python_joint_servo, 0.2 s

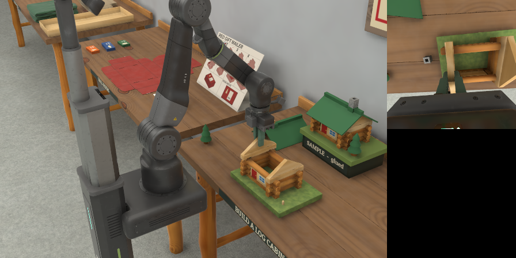R joints 0 25 110 0 45 -1, 420 -64 145, 0 0 -100, 3 -100 0, 13. Torso joints 488. Base. Camera -432 -1228 1036, 39 77 -50, 88 -47 -4
arm.servo_j([-0.007, 0.442, 1.912, -0.006, 0.785, -0.018])
arm.gripper.move(0.013)
torso.move(0.488)
base.move(0.000, 0.000, 0.000)

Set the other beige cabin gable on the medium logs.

arm.servo_j([-0.006, 0.461, 1.919, -0.006, 0.758, -0.018])
arm.gripper.move(0.000)
